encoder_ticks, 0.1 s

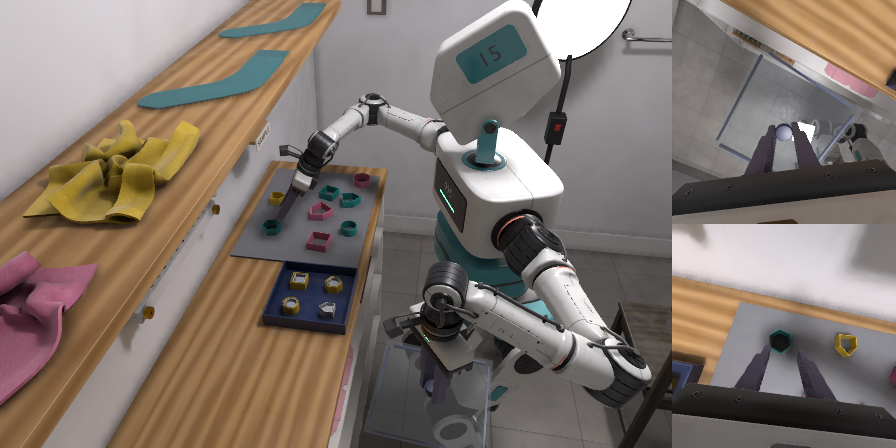R joints 92 60 -87 114 -115 83 -109, 539 -306 83, 48 -14 -87, -29 -96 -1, 50. L joints 122 88 -94 114 103 -115 42, 321 440 168, -1 0 -100, 25 -97 0, 29. Torso joints 318. Base. Camera 567 983 985, -12 -79 -60, -99 17 -3
3091,2731,1056,3339,735,2994,811,50,3432,3054,982,3340,3223,736,2531,29,318,0,0,2048

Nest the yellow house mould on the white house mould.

3082,2824,1067,3293,760,2938,669,50,3433,3053,982,3340,3223,735,2532,19,318,0,0,2048
